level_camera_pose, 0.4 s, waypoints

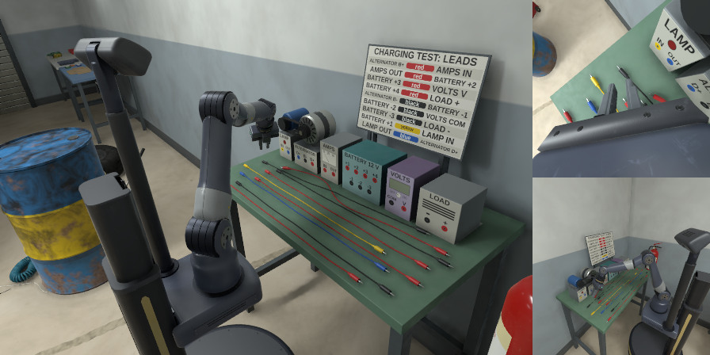R -71 616 1395, -10 87 49, 98 -1 22, 19. Base. Camera 723, -5 48 87, 100 10 0
R482654599490587549598499522019 B500500500

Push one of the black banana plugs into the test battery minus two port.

R481664608477586545589499546019
